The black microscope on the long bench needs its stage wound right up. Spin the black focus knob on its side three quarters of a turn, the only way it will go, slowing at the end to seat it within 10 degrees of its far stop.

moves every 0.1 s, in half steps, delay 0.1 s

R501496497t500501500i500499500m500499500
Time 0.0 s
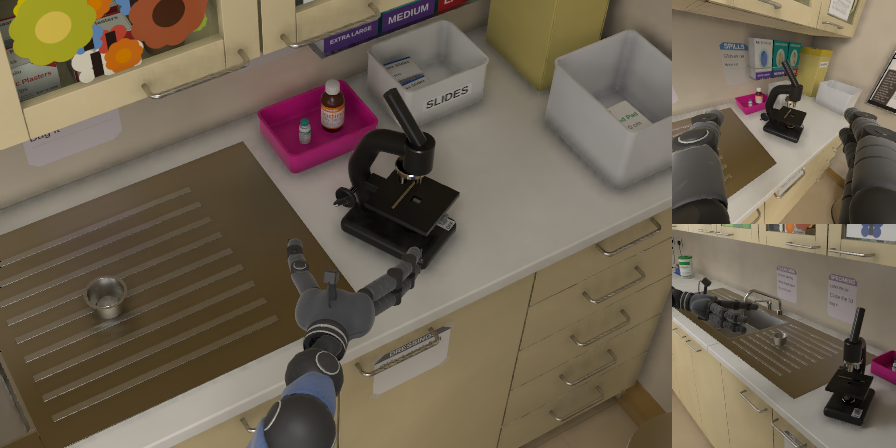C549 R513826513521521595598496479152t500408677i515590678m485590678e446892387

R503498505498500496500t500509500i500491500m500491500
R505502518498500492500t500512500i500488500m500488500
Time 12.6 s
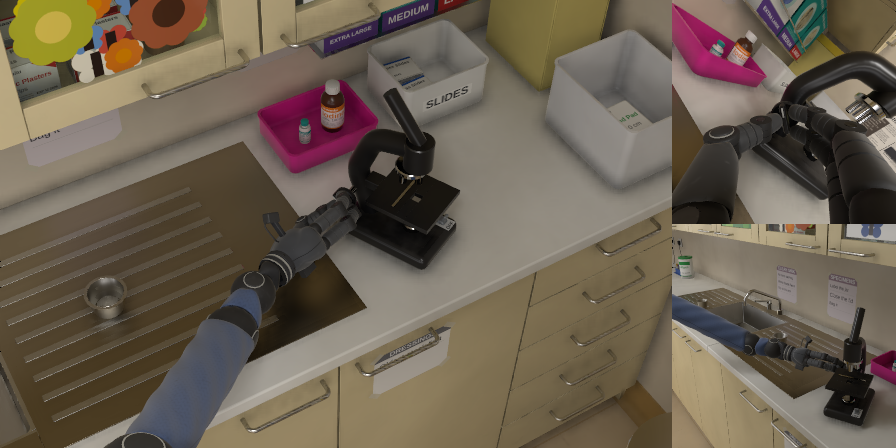C549 R509883592555509583575452455007t500487676i515514676m485518678e444824422

R504492495556510586500t500509496m500494498
R504494495555510584500e515464533
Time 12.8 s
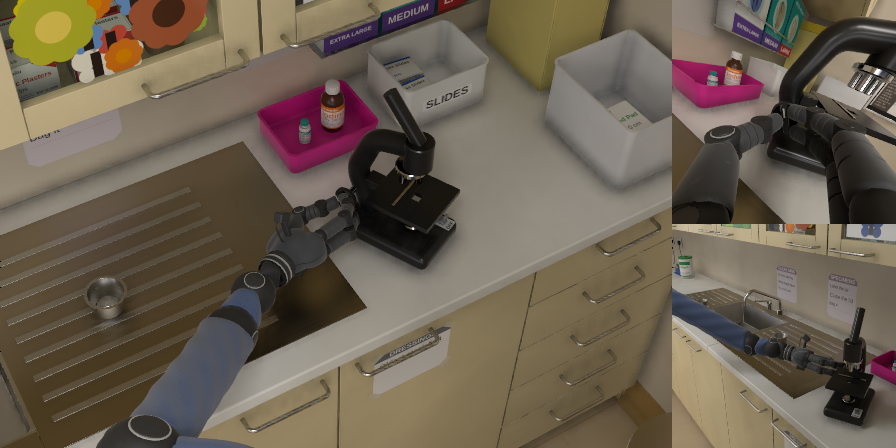C549 R508882592555509583582479448006t500487676i515513676m485518677e445821423

R504494495555510584500m500496499
R504494495555510584500i500498499e517464536
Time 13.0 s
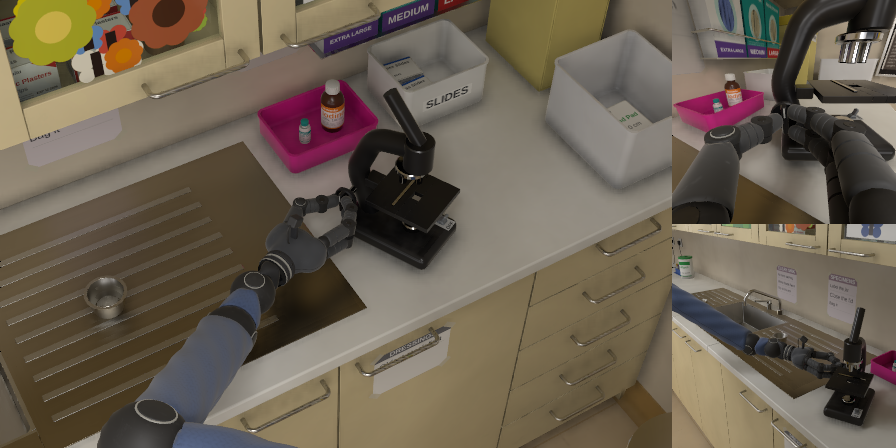C549 R508882592555509583581516444006t500487676i515513676m485517677e446816426

R504496495555508584500
R504496495556508586500e520464539
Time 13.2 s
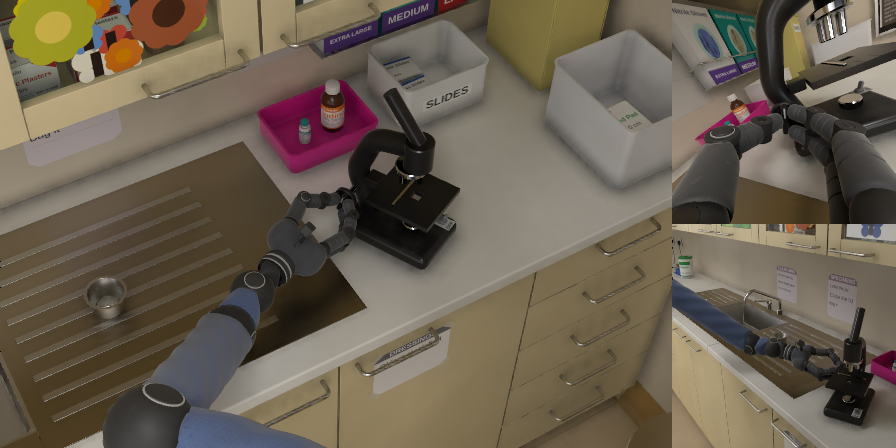C549 R508882592555509583569551449005t500488676i515514676m485517677e448811429

R504496495555510584500i500497499
R504496498555510584500e520470539
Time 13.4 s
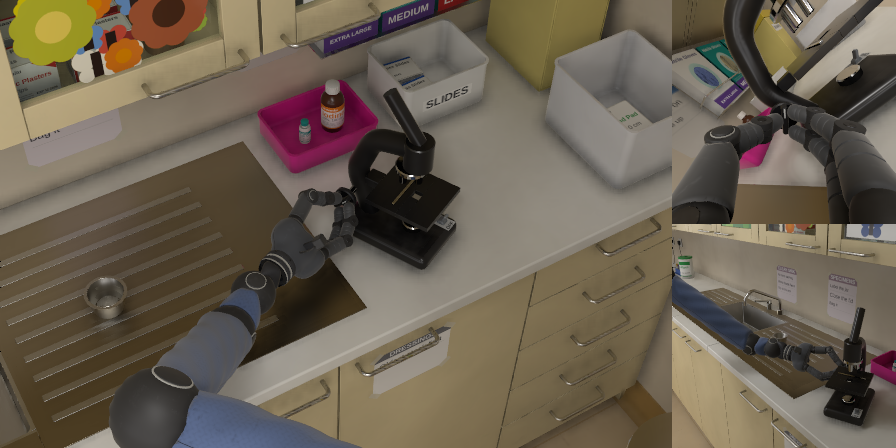C549 R509882592555508583547579461005t500488675i515514676m485517678e451807432

R503496496556508586500t500508497
R503498496555508584500i500496499
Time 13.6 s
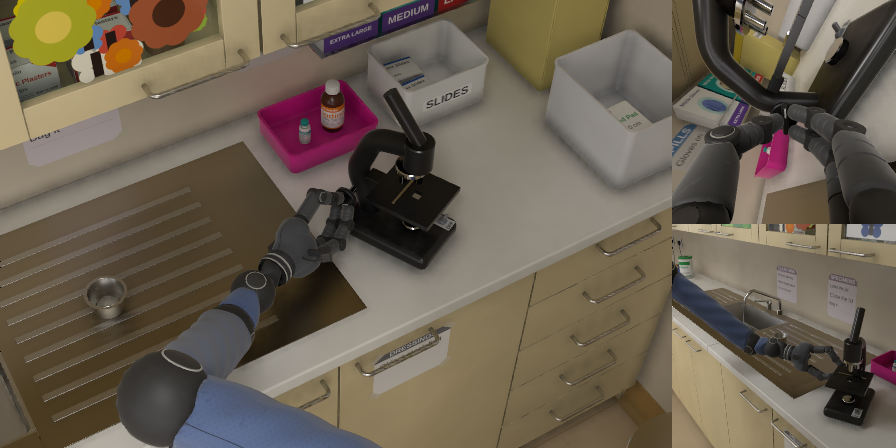C549 R509882592555508583509598484005t500488675i515514676m485518678e454801437

R504498498550508578500e496514505
R502498499546508571500e474548473
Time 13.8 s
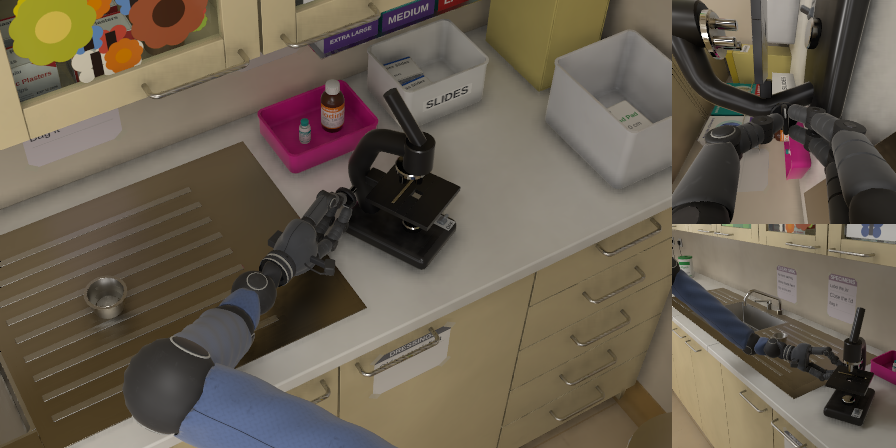C549 R509882591555509583480598503005t500488675i515514677m485517678e454800438

R501498497539506561500e467564463
R499498498533506550500e475552475
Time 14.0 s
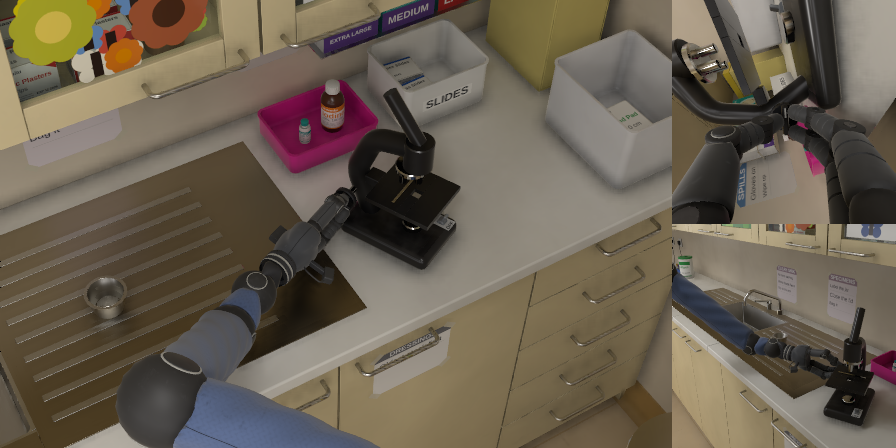C549 R509882591555508583463591516005t500488676i515514677m485517678e453803435

R502498499525504539500e488528490
R502498499519502531500e493520495
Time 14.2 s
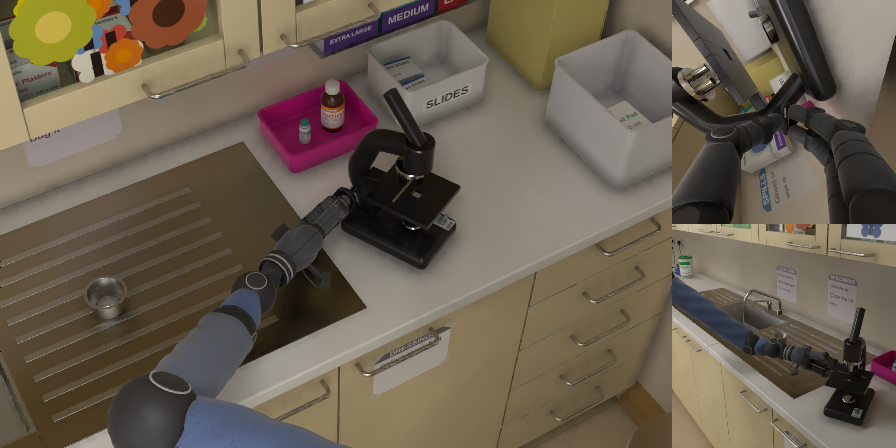C549 R509882591555508583446579528005t500488676i515514677m485517677e450809431

R502498499515502524500i500495498e492520493
R500498500512502519500e492522497
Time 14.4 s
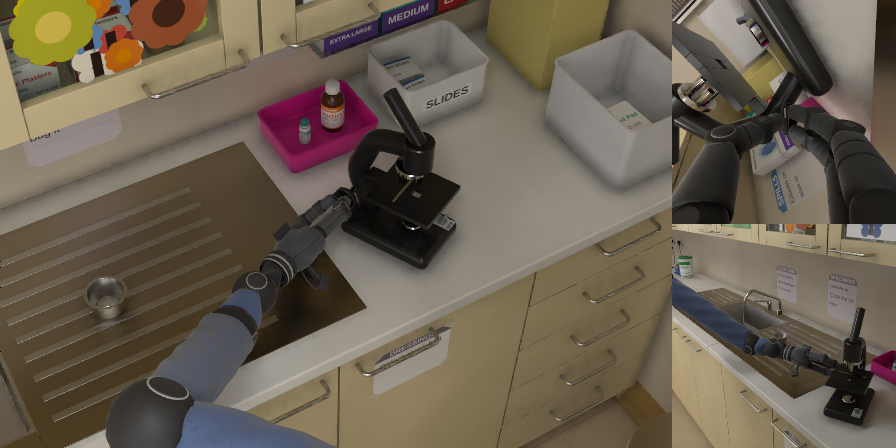C549 R509882591555508583441574532005t500488676i515514677m485517677e449810431

R500498500509502513500
R500498500507502512500
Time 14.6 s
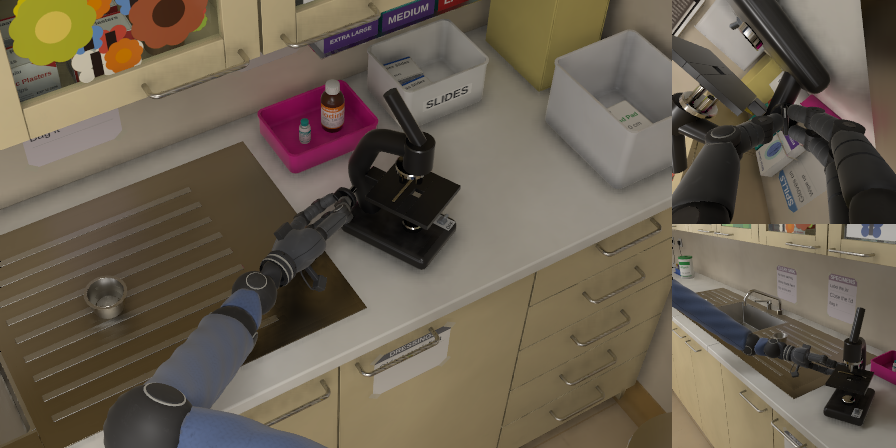C549 R509882591555508583436568536005t500488676i515514677m485517677e448811429

R500496500506502511500
R502496499506500511500
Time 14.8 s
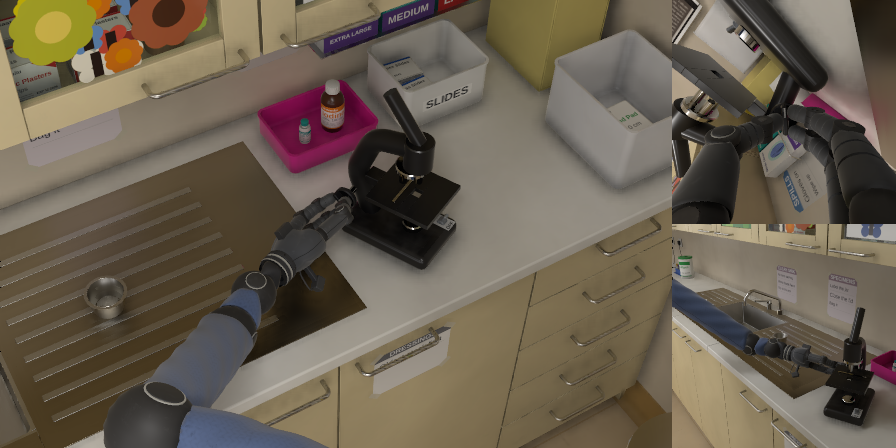C549 R509882591556509583434564538005t500488676i515513677m485517677e448811430

R500496500507500510500
R500496500506502508500
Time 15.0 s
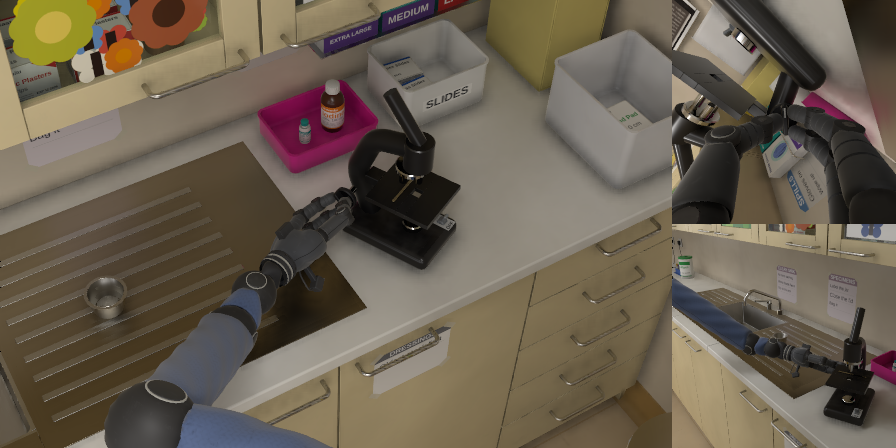C549 R509882591555509583431561539005t500488676i515514677m485517677e449810430

R500496500503502505500
R500496500502500504500
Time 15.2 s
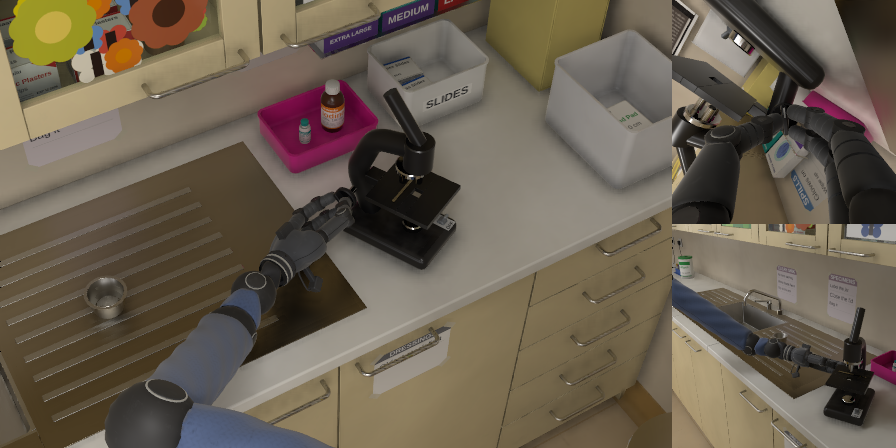C549 R509882591556508583430558541005t500488676i515513676m485517678e449811430

R501496497500500500500
hold
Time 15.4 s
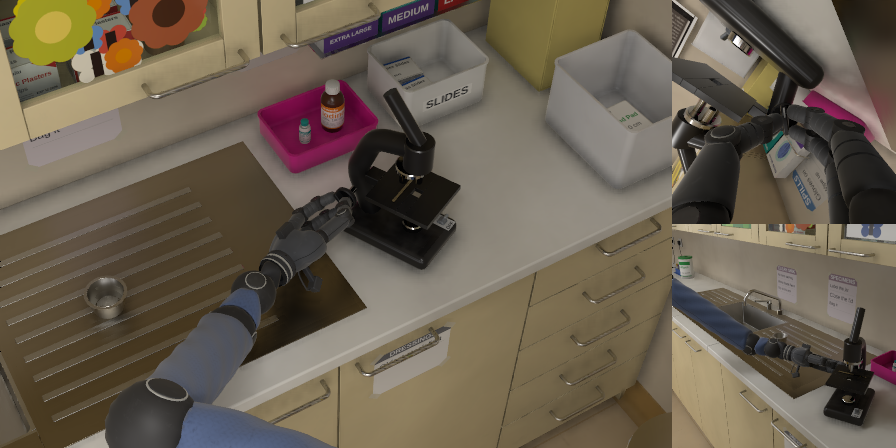C549 R509882591556508583430557542005t500488676i515513676m485518678e449810430

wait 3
R500496496t500506498m500497500
R499496494t500502500i500499500m500499500
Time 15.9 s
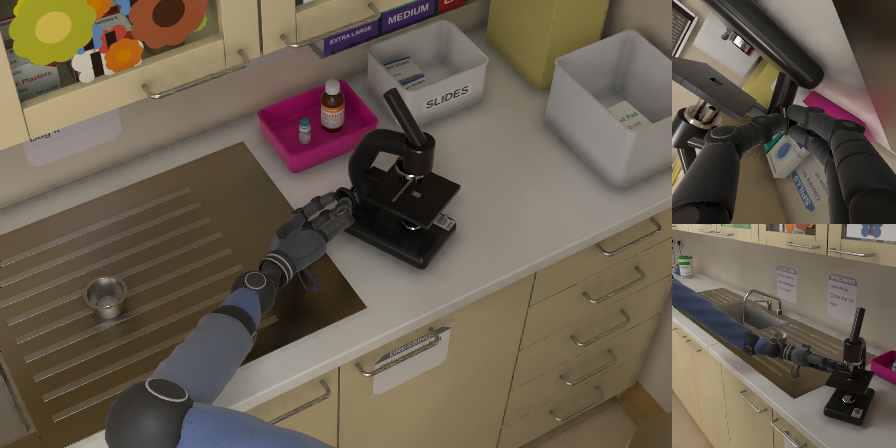C549 R509882591556508583430558542005t500488676i515513676m485518678e449810430

R494496489t500499500i500501500m500501500
R491494482t500498499i500503500m500502499
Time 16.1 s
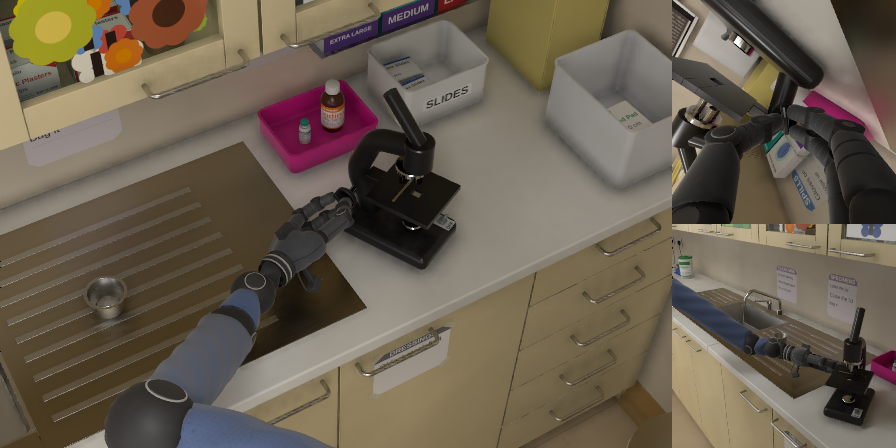C549 R509882591556508583430558542007t500487677i515513677m485518678e449810430

R484492470t500497499i500504500m500504499
R476490458t500490500i500508501m500507500
